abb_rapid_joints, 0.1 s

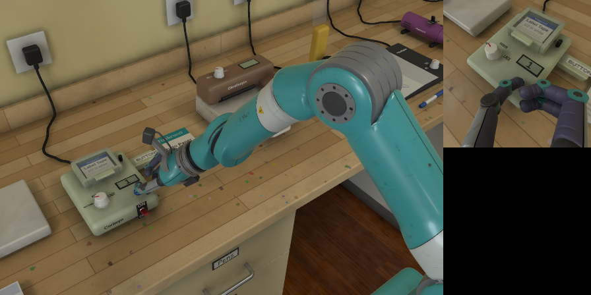R joints -13 38 105 106 26 -49, 574 205 65, 58 50 -64, 65 -76 0, 0, tips 0 0 123, 10 9 91, -10 9 91. Torso joints 533. Camera -12 435 702, 61 -44 -66, -58 -81 0
MoveAbsJ [-13.5,37.8,104.7,105.9,26.0,-49.0], vmax, fine, tool0;
g_MoveTo 0.0;
Set_thumb [0.0,-0.1,122.6];
Set_index [9.7,9.4,90.9];
Set_middle [-9.7,9.4,90.9];
Set_torso [533.0];

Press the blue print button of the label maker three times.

MoveAbsJ [-13.5,37.9,104.7,106.0,26.0,-49.2], vmax, fine, tool0;
Set_index [9.7,10.0,90.9];
Set_middle [-9.7,9.9,91.0];
